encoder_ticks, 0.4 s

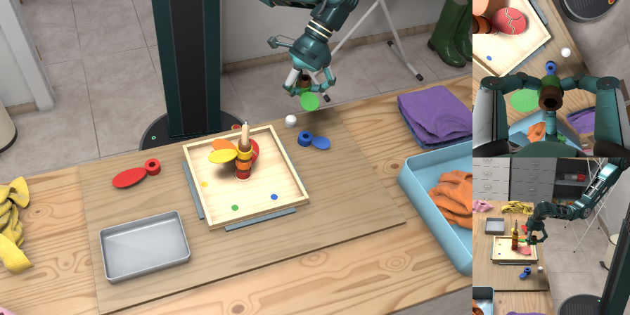R joints -38 36 73 -43 -108 -98, 501 238 205, 0 -1 -100, -53 85 0, 32, tips 0 -26 136, 20 12 136, -21 12 136. Torso joints 827. Camera 1278 -95 966, -61 13 -78, 18 98 3
1616,2454,2879,1564,819,931,32,0,-26,136,20,12,136,-21,12,136,827

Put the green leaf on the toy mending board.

1500,2445,2790,1582,893,998,17,0,-23,135,16,8,133,-17,9,134,827
